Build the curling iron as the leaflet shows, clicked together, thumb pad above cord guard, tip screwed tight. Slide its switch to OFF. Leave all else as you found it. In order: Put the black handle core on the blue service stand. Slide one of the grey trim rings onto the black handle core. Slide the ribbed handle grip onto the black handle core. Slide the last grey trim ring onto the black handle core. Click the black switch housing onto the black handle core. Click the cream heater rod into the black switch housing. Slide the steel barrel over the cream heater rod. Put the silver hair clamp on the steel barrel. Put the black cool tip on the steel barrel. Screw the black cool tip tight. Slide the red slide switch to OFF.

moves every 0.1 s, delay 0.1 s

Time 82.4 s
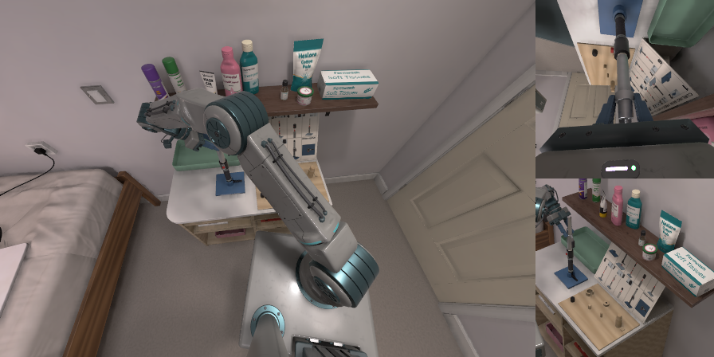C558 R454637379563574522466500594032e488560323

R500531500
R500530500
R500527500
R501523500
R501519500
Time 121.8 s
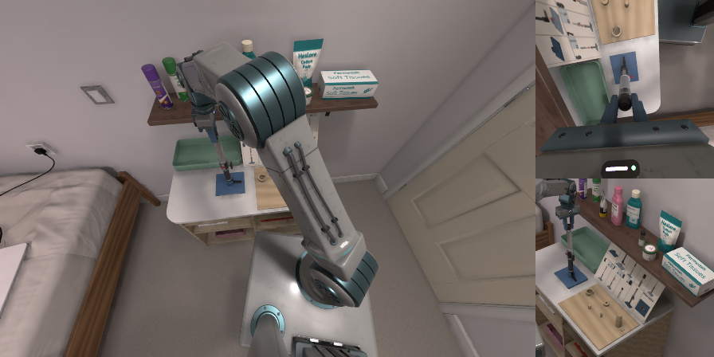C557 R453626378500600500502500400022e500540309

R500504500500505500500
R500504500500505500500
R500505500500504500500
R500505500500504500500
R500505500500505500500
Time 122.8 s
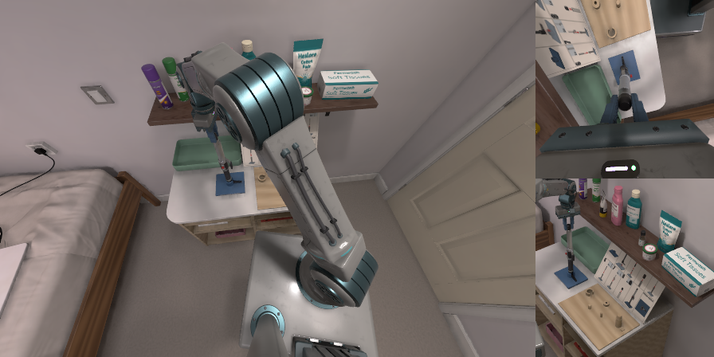C557 R453626378500600501489501401022e499540309

hold
hold
R500500500500500500517
hold
hold
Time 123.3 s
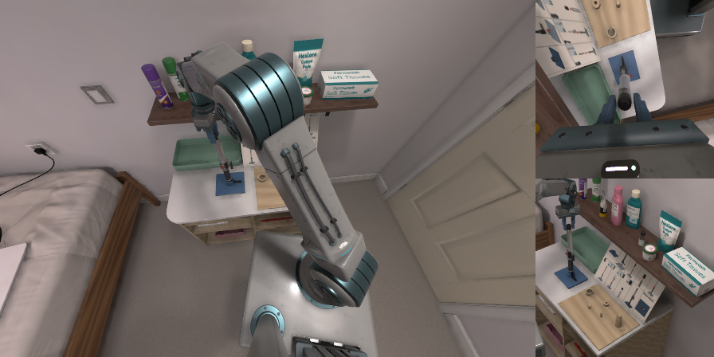C558 R453626378500600500490500401039e499540309

hold
hold
R500492500500501500500
R501482499
R502478494500496498500
R502482488499489496460
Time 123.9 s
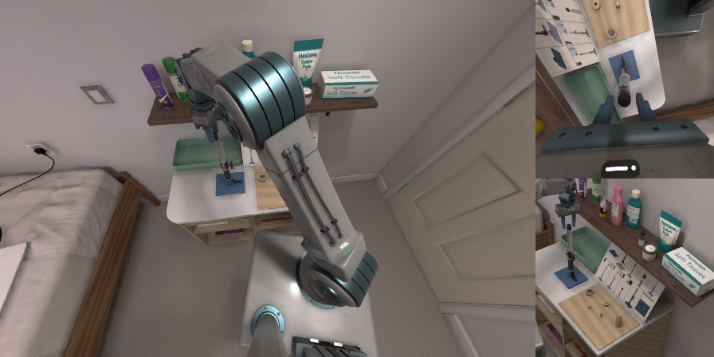C558 R453622378500600500489500401039e500539308

R502489478500481493500
R504495469501474491500
R504503465502471490500
R504511468503470490500
R503521476504470490500
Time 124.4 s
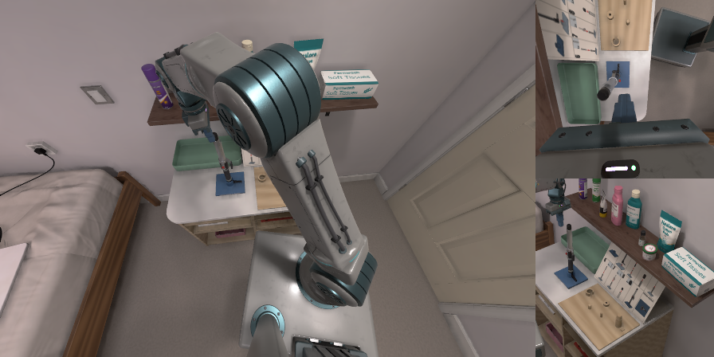C557 R455618366512599504526501403000e502534300

R503528483505470490500
R502533489506469491500
R501535494507469492500
R500536497508469493500
R499537499509469494500
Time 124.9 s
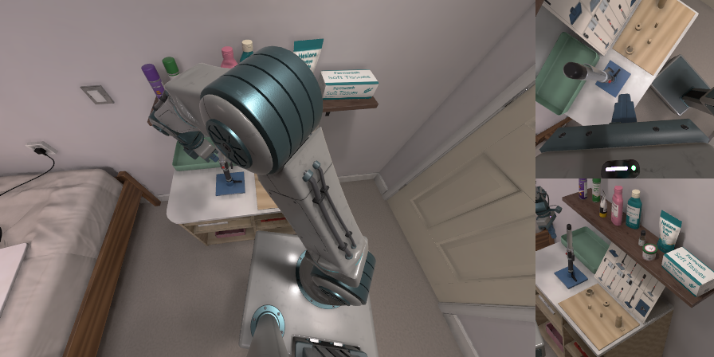C558 R456633357521595524574500433000e500533293

R498537501510470495500
R498536502510470497500
R497534508510469498500
R496532514511470499500
R496528519507479500500
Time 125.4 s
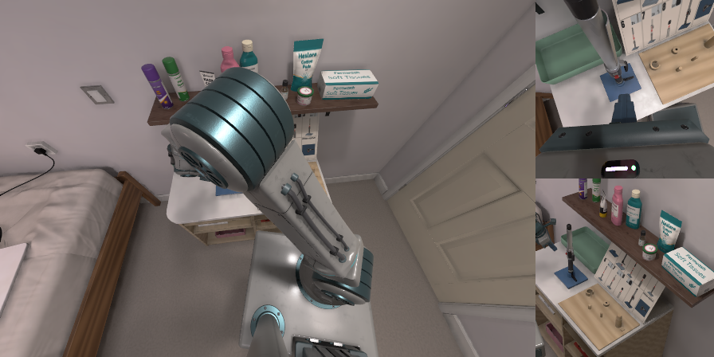C557 R455652359508586550599500484000e493536290

R497521523503490500500
R499513525
R500508519
R500504510
hold
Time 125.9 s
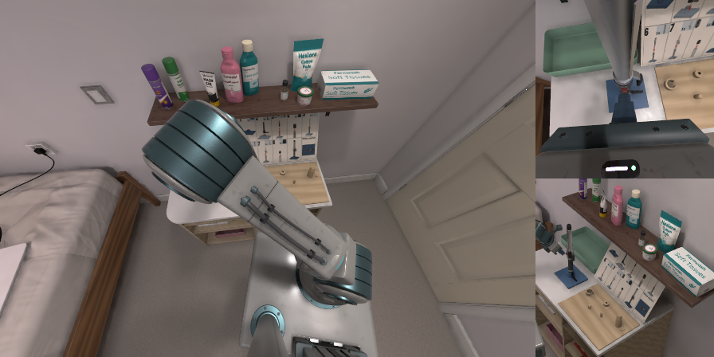C558 R454663370498583556600500504000e483544291

hold
hold
R501500501
R501501502
R501503503
R500505502
